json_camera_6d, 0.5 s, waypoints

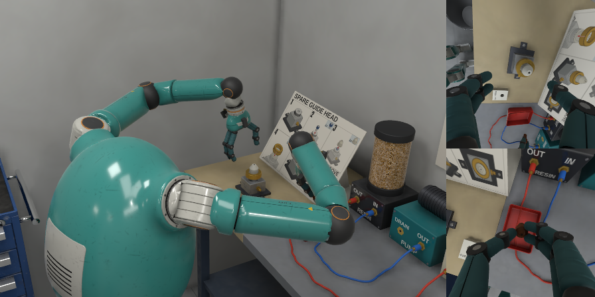R 284 145 1655, 28 67 68, 72 32 -61, 11, tips 0 -15 145, 12 14 146, -12 13 146. L 72 0 1829, 19 82 53, 79 -46 42, 92, tips 0 54 146, 12 -55 147, -12 -55 147. Base. Camera 1868, 1 -89 -45
{"right": {"position": [0.284, 0.145, 1.655], "rotation": [0.632, -0.666, 0.398, 0.723, 0.321, -0.611], "gripper": 0.011, "thumb": [0.000, -0.015, 0.145], "index": [0.012, 0.014, 0.146], "middle": [-0.012, 0.013, 0.146]}, "left": {"position": [0.072, 0.000, 1.829], "rotation": [-0.588, -0.340, 0.734, 0.786, -0.455, 0.418], "gripper": 0.092, "thumb": [0.000, 0.054, 0.146], "index": [0.012, -0.055, 0.147], "middle": [-0.012, -0.055, 0.147]}, "base": [0.000, 0.000, 0.000]}

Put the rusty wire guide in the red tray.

{"right": {"position": [0.284, 0.144, 1.657], "rotation": [0.628, -0.672, 0.393, 0.724, 0.319, -0.611], "gripper": 0.000, "thumb": [0.000, 0.002, 0.138], "index": [0.012, -0.003, 0.138], "middle": [-0.012, 0.002, 0.142]}, "left": {"position": [0.045, -0.024, 1.801], "rotation": [-0.581, -0.314, 0.751, 0.743, -0.582, 0.331], "gripper": 0.110, "thumb": [0.000, 0.065, 0.146], "index": [0.012, -0.062, 0.147], "middle": [-0.012, -0.063, 0.147]}, "base": [0.000, 0.000, 0.000]}
